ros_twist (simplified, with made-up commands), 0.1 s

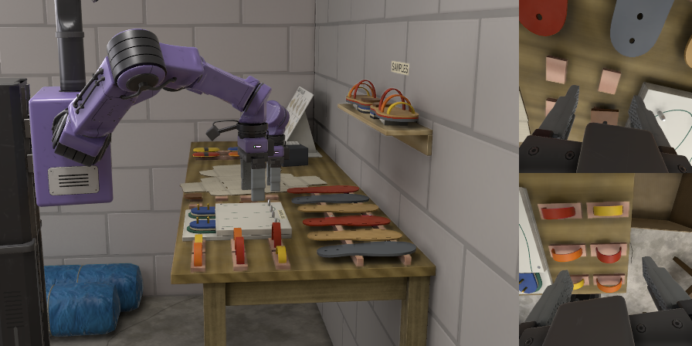R 435 -257 172, 0 0 -100, 0 -100 0, 94. L 607 207 67, 0 0 -100, -11 -99 0, 68. Base. Camera 120 -1629 520, 23 95 -21, 97 -24 0

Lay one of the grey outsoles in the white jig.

right_twist: {linear: {x: 0.000, y: 0.000, z: 0.000}, angular: {x: 0.00, y: 0.00, z: 0.00}}
right_gripper: {position: 0.094}
left_twist: {linear: {x: 0.000, y: 0.004, z: 0.001}, angular: {x: 0.00, y: 0.00, z: 0.00}}
left_gripper: {position: 0.068}
cmd_vel: {linear: {x: 0.017, y: 0.000}, angular: {z: 0.01}}
